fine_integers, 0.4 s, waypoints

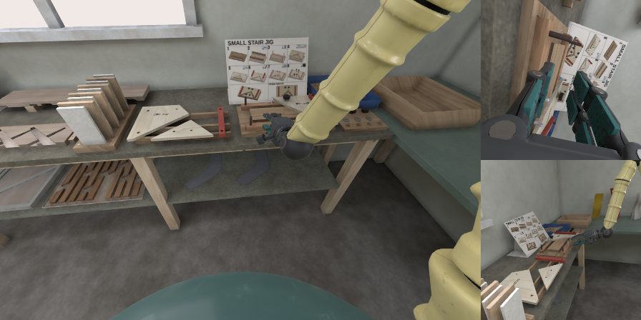R 735 -141 91, 94 12 -30, 31 0 95, 30. Base. Head -2 45. Camera 132 -4 494, 71 -3 -71, -4 -100 0
73467,-14120,9139,13903,15230,11519,2962,0,0,0,-406,7839

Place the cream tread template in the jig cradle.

71887,1092,7980,12990,14841,12224,2963,-3,5,-2,-407,7834
